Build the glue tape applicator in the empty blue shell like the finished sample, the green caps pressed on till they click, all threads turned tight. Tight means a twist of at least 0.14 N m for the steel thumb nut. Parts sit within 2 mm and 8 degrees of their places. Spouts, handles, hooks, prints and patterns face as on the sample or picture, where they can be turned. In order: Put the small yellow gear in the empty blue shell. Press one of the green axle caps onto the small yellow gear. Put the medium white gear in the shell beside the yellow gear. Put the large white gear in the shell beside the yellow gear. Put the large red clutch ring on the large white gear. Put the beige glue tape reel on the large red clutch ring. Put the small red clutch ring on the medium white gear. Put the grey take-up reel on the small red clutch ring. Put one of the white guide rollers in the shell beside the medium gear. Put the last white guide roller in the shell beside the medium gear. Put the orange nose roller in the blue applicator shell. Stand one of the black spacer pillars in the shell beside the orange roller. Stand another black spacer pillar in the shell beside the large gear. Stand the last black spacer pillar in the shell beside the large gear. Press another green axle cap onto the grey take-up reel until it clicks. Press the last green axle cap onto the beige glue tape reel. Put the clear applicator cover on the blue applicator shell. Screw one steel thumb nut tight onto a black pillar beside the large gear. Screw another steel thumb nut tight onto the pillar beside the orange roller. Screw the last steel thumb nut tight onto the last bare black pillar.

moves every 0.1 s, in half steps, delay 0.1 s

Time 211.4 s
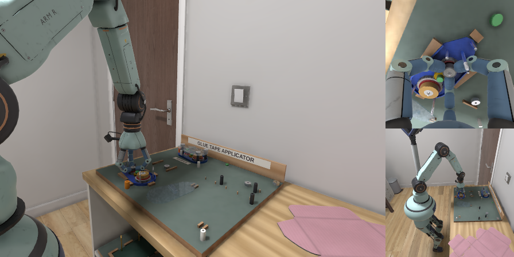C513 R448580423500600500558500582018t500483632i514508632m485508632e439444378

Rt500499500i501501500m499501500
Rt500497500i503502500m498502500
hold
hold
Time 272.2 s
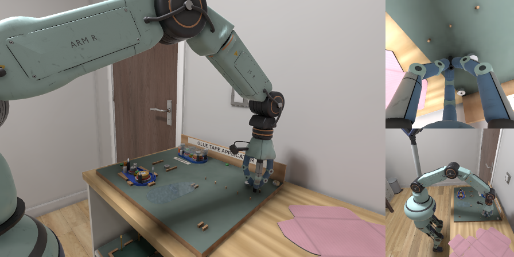C513 R553574397500600500526500596006t500491646i511506646m491505646e489467359

R500450500
R496430501
R475422503
R449428508
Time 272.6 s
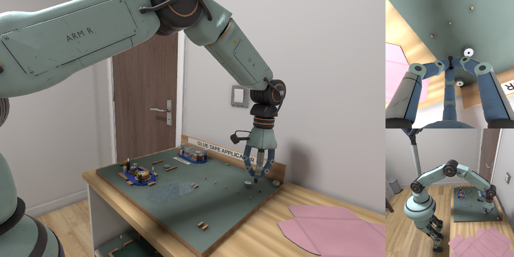C513 R553562397500600500526500596006t500491646i511506646m491505646e484459357

R422454513
R403482517
R396496518
R396500518
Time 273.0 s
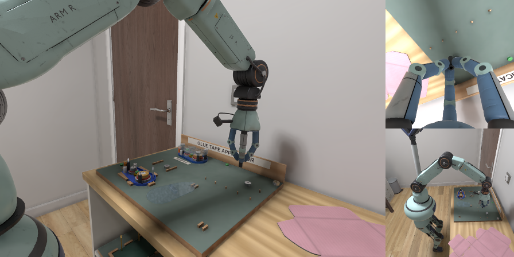C513 R535554400501600500526500596006t500491646i511506646m491505646e472446357

R398500516
R400500517m514494492
R398500516
R396500518
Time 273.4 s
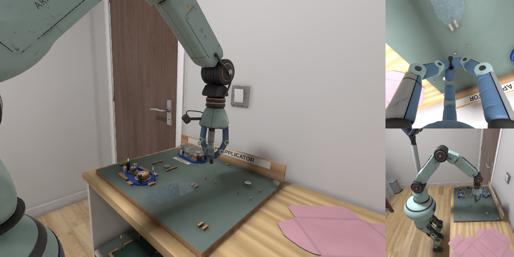C513 R515554404501600500526500596006t500491646i511506646m491505646e463439357

R398498516
R400500517
R396500518
R400502517
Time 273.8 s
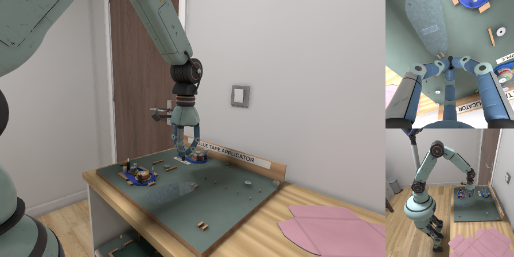C513 R492554408501600500526500596006t500491646i511506646m491506646e452433357

R405508516
R420518512
R449530508
R478534504
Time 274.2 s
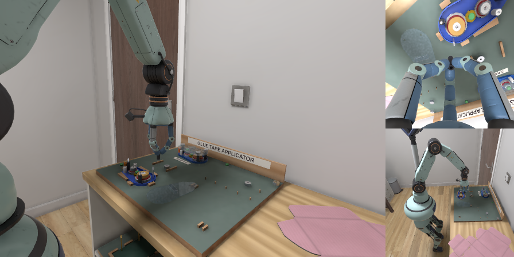C513 R470557411501600500526500596006t500491646i511506646m491506646e444431359

R496522501
hold
R500500500
hold
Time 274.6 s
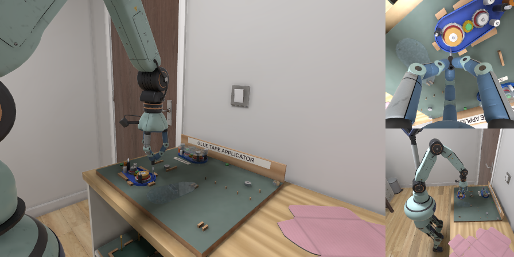C513 R469561412500600500526500596006t500491646i511506646m491506646e444432361

hold
R500504500
R500508500
R500510500
